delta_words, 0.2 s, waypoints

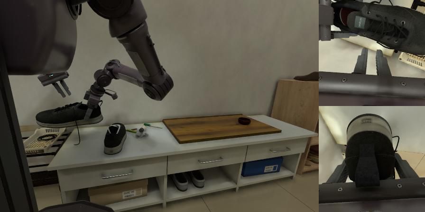R -365 240 752, -47 88 12, 25 26 -93, 81. L -465 141 750, 28 91 29, -89 37 -28, 16. Base. Camera 808, 1 25 97, 100 -2 0

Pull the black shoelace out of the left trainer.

R up 1 tipaway 0 close 10 L right 4 down 6 near 18 tipnear 2 cw 8 tipleft 2 close 4 B500500500
